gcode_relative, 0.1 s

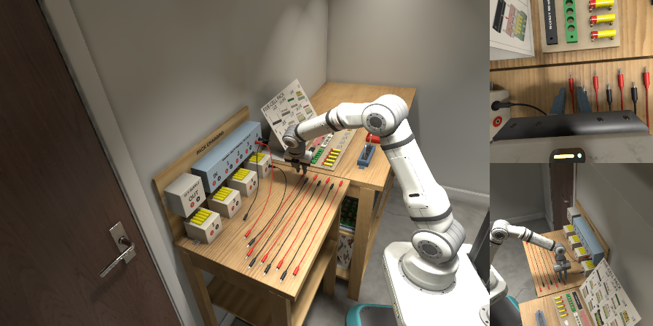R 452 -407 43, -13 -32 -94, -93 38 0, 21. Base. Camera 454 681 821, 18 -81 -55, -98 -14 -12

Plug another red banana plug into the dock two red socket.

G91 G1 X-0.8 Y-2.7 Z-4.3
